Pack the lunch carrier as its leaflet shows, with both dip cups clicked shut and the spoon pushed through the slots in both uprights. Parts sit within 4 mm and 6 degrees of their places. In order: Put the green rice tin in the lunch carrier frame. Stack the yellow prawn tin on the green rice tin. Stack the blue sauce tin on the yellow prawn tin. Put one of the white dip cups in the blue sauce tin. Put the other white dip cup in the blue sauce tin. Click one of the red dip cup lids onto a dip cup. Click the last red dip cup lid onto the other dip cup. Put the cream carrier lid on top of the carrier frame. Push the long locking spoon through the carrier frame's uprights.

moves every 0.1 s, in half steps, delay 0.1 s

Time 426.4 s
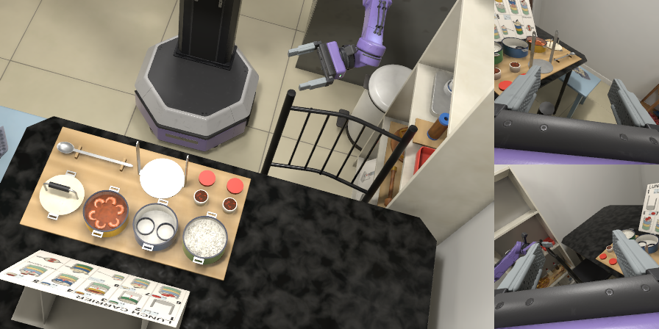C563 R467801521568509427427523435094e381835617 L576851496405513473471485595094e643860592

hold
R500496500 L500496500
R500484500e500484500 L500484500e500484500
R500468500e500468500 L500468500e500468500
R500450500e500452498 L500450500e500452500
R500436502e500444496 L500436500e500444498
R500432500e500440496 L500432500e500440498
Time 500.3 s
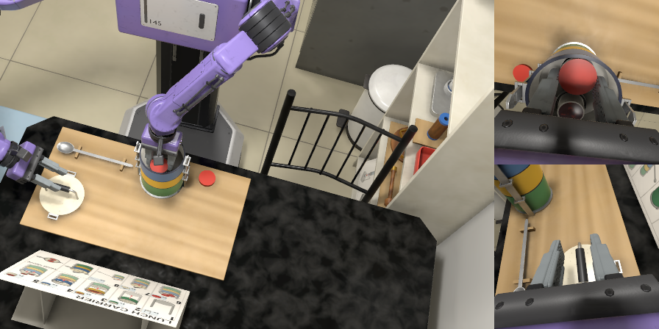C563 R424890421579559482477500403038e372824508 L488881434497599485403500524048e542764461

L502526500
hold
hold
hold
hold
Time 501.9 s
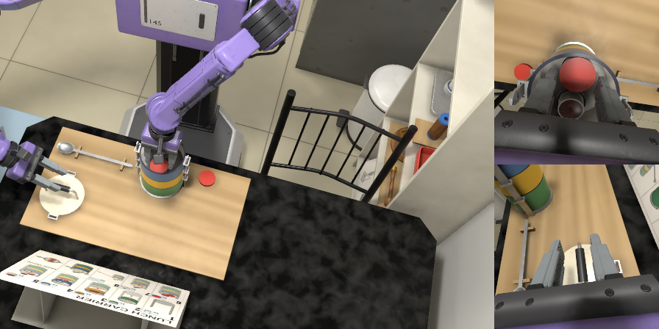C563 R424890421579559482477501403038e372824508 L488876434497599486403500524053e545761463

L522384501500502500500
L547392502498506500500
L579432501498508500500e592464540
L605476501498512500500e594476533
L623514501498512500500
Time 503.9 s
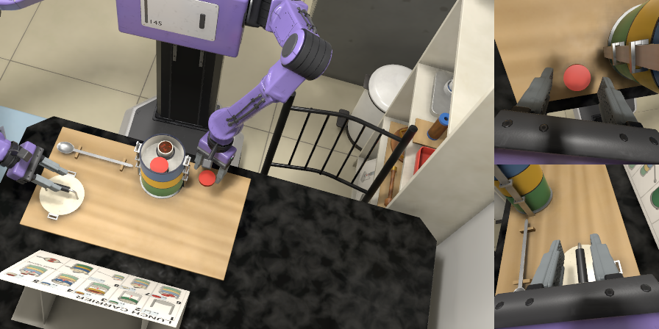C563 R424890421579559482477500403038e372824508 L521904438486597479417500556063e566775451

hold
hold
L500500500
hold
hold
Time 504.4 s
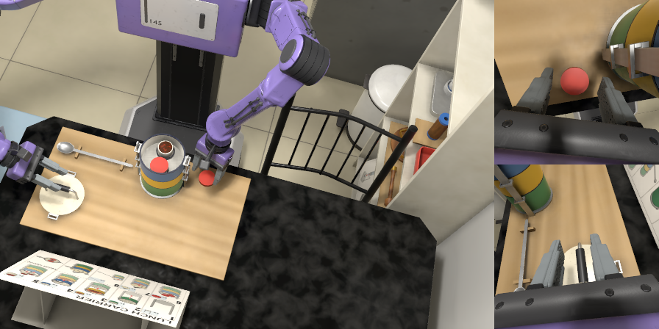C563 R424890421579559482477500403038e372824508 L520905438486597478417500556063e566776451

hold
L500518500
L500534500
L500550500
L500554502
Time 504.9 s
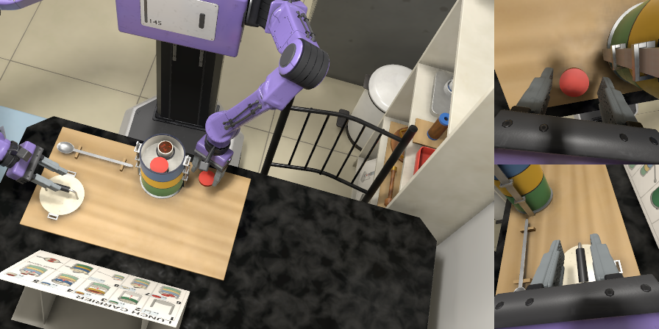C563 R424890421579559482477500403038e372824508 L520909438486597478417500556063e566781448

L500548502
L502536502e498536486
L502522500
hold
L500504500
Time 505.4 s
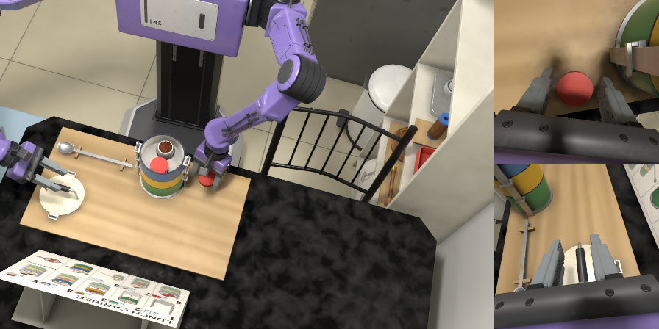C563 R424890421579559482477500403038e372824508 L520916438486597478417500556063e566788445

hold
hold
L500500500500500500478
hold
hold
hold
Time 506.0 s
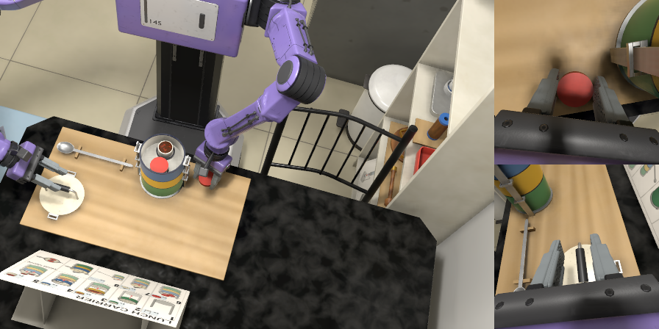C563 R424890421579559482477500403038e372824508 L520916438486597478417500556048e566788445

L500486500500498500500
L502462500500498500504
L508430501500494500500
L518402499500490500500
L524382501500486500500e506378572
L528372500500484500500e497366593
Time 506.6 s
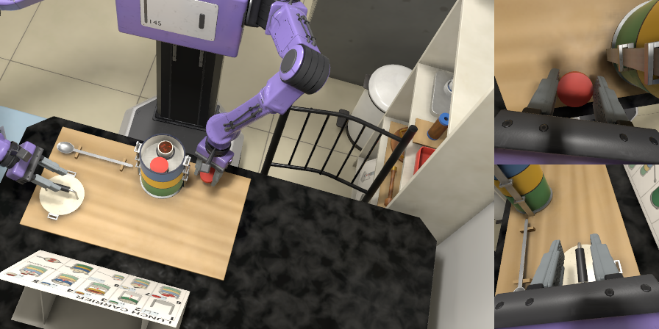C563 R424890421579559482477501403038e372824508 L522905438486597478415500553048e568774452

L523368505502482500500
L512368511500480500500
L487376520500478500500
L456390530500478500500
L424412531502480500500
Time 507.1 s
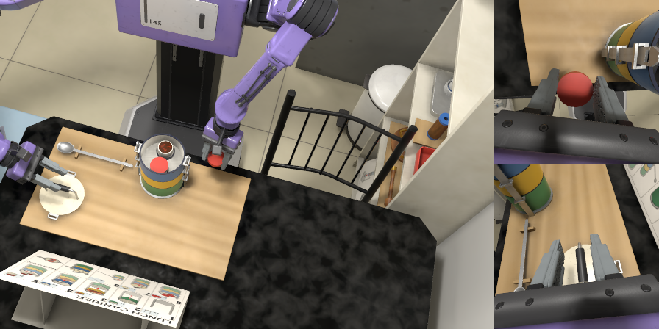C563 R424890421579558482477500403038e372824508 L524879439489596476409500541048e567752473

L398432524502484500500
L381448513502486500500e451496499
L370456508502488500500e434502489
L376476507500488502500
L392504507500488502500
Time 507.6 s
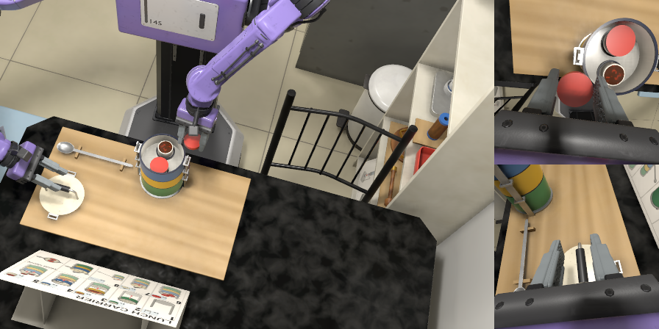C563 R424890421579559482477500403038e372824508 L503866443493597475405501531048e558750474

L422532505500488502500
L454550502500490502500
L480550501
hold
L500516500
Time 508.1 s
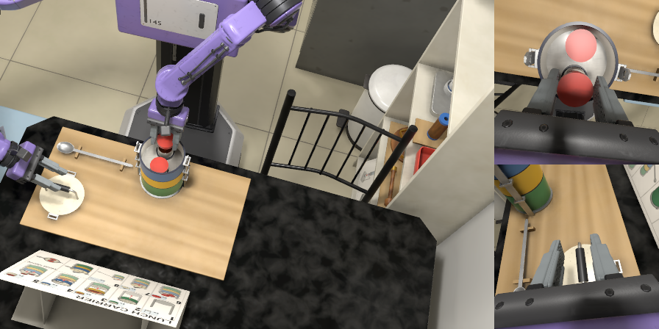C563 R424890421579559482477500403038e372824508 L490873443494597475403500524048e545755471

hold
hold
hold
L500518500
L502532500
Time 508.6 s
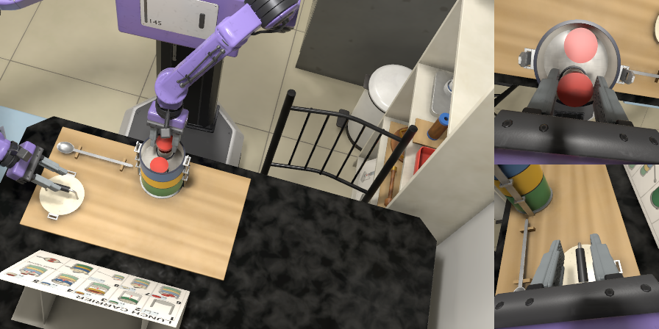C563 R424890421579559482477500403038e372824508 L490874443494597475403500524048e544755471

L502540500
L500534500e464512501
L500530500e468510502
L500524500e472510502
L500524502e478510499
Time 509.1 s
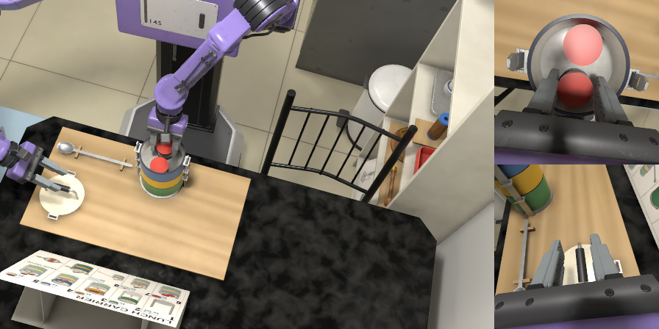C563 R424890421579559482477500403038e372824508 L490881443494597475403500524048e538757470

L500524500
hold
hold
hold
hold
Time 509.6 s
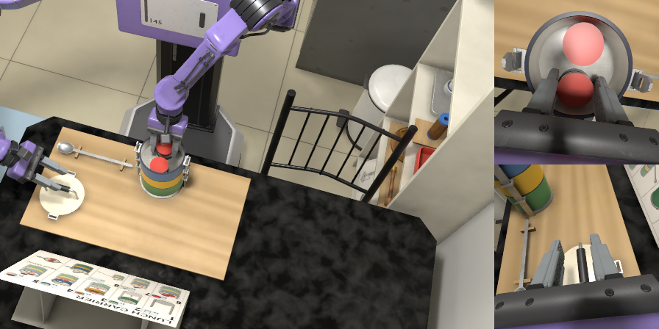C563 R424890421579559482477500403038e372824508 L490882443493597475403500524048e536758470

hold
hold
R498518498500502500500 L502508500
R496536501 L502502500500498498510
R496552501 L500500500500498498505
R496556501500502500500 L500494498
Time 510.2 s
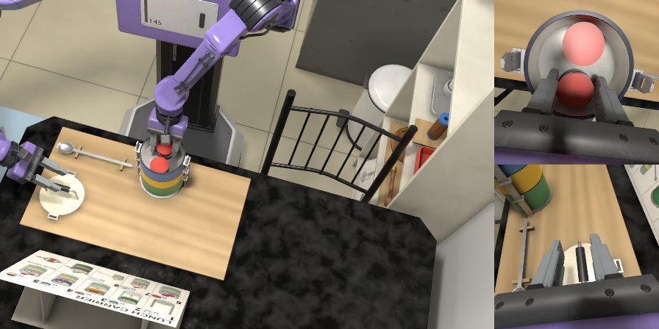C563 R424893421579559481476501403038e372826507 L491883443494597475403500524058e536758470

R498550500 L500474498500500500500
R500538502 L500448500498502502500
R500524502 L500426498495512507500
R500510502500500502462 L498416498488522512500
R500504500 L499418494482530517500
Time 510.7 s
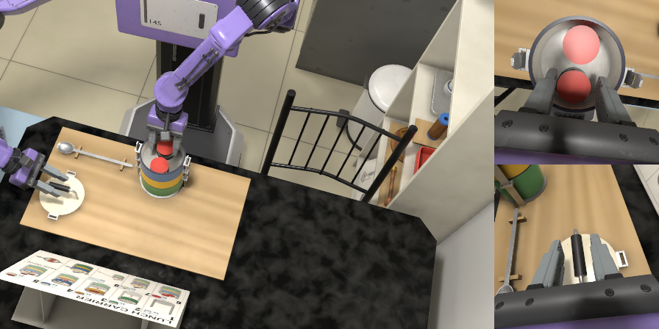C563 R424901421579558481476501403038e374829506 L490875443492596473404499527053e544753473

L503426490480534519500e560458552
L517444477478536519500e559466546
L535462465478538519500e572482524
L558484450478538519500e607508485
R502496500 L574500439478538519500e643536456
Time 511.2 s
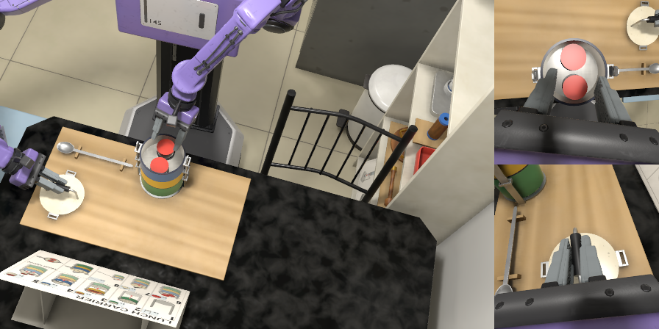C563 R424901421578559481476501403015e374829505 L493862439472589464413493549053e559748479

R502474498500504500500 L586512434478538519500
R502444498498510500500 L589516431478538519500
R499412496498522500500 L592518433478538519500
R497390496500534498500 L592518433476538519500
R495376493500542498500 L592518433476536519500
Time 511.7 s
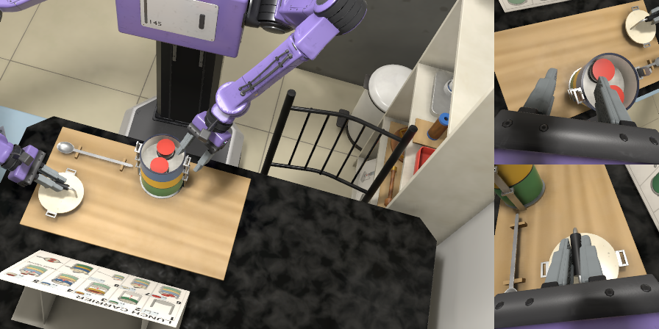C563 R424893421576559475469500405015e370824512 L510864425451579462430491571053e592762472

R497372492500546498500 L592518433476536519500
R501374492500548498500 L592518433478536519500
R507380495500548498500 L592518435478536519500
R522392501500548498500 L585516442480534517500
R541406506500548498500 L574514449482530515500
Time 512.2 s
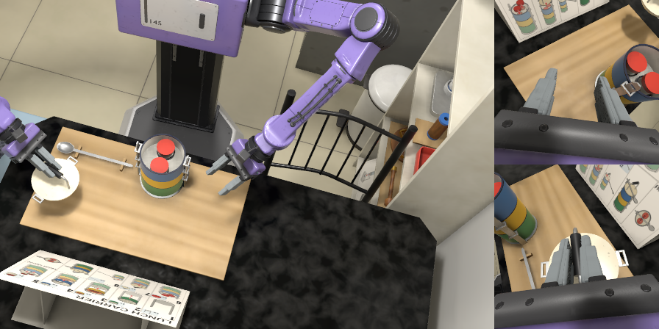C563 R424869419564559452440500420015e366815525 L528867412432565466452495588053e611778476

R564426511500548498500 L555510462487522510500
R583444517500546498500 L539508474491514507500
R598458523500544498500 L522504487
R607466526500544498500
R613468527498546498500 L504500497
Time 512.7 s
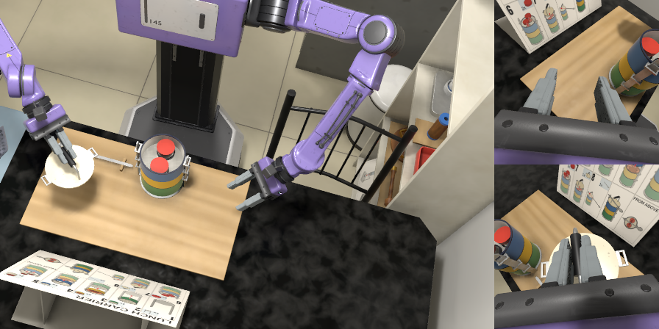C563 R438856423546560435418500442015e366811526 L538869406424558470464500593053e614784476

R619466526496548499500e522496398
R623464525495550497500
R624462523495552497500
R625462525495552497500
R623462531495550497500
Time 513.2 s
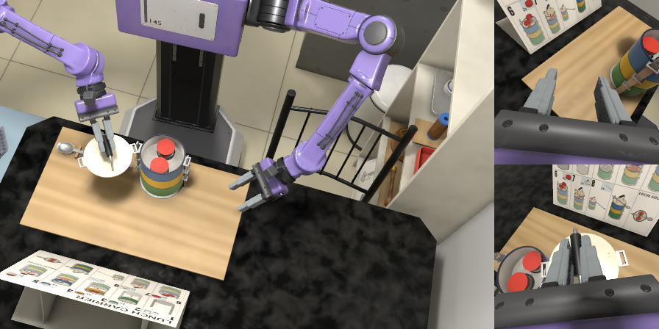C563 R462851428522560423404499471015e375808500 L538869405424558470464500593053e614784476

R622466537498550498500
R623468539498550498500
R606486536500550500500
R579516529500548500500
R545544522500542500500
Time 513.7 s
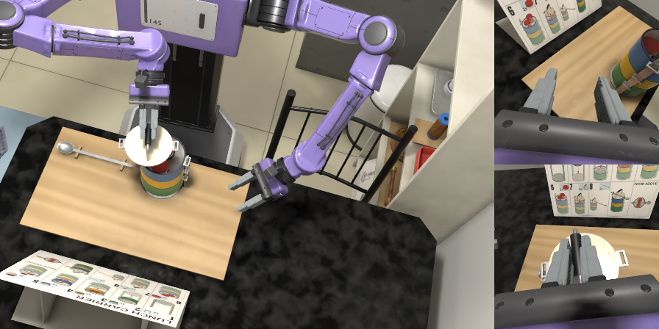C563 R485845434496559419400500506015e408795471 L538869405424558470464500593053e614784476

R518558514500532500500
R503552506500520500500
R498534502500510500500 L498498500
hold
hold
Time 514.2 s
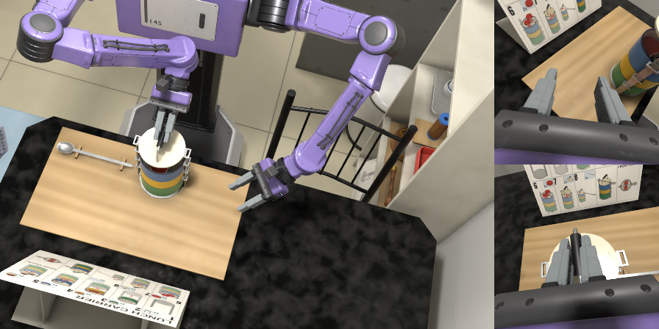C563 R489854436481559421403500523015e420796467 L538869405424558470464500593053e614784476

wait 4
L498500500
hold
L498498500
L498498500
hold
hold
R500502502
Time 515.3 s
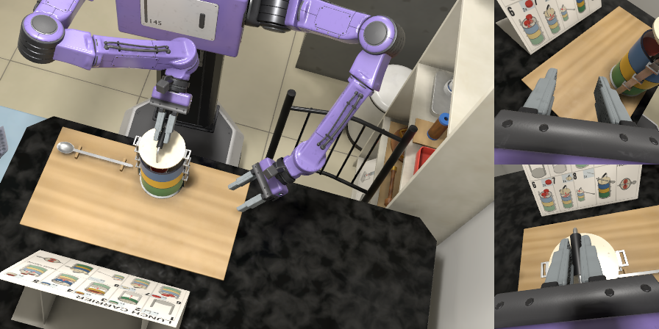C563 R489854436481559421403500524015e420796467 L537869405424558470464500593053e614784476

R500506502500502500500
R500512500500502498500
R500514500
R500514500
R500514500
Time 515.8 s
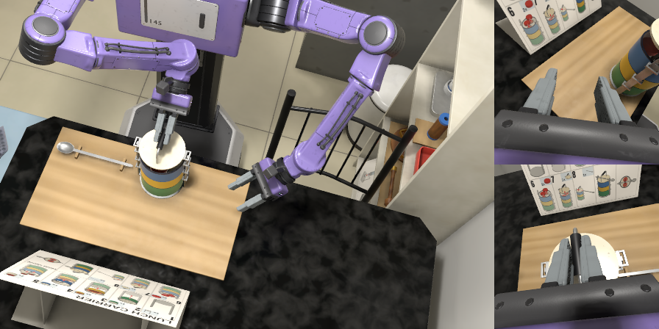C563 R489856436481559422403501524015e421797467 L537869405424558470464500593053e614784476

R500514502
R500516502
R500516502
R500516500
R500514500
